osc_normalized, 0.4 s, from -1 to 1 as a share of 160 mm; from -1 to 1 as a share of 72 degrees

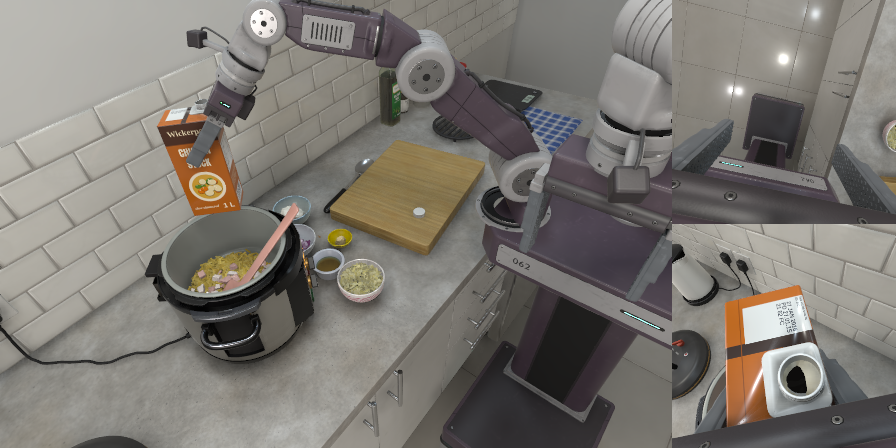R 473 -625 414, 49 -42 -76, -68 -73 -4, 61. L 345 -10 410, 0 0 -100, 0 -100 0, 110. Camera 755 32 807, -49 -55 -68, -67 73 -10

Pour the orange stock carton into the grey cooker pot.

[0.318, 0.341, -0.076, 0.123, -0.087, 0.076, 0.07, 0.000, 0.000, 0.000, 0.000, 0.000, 0.000, -1.00]
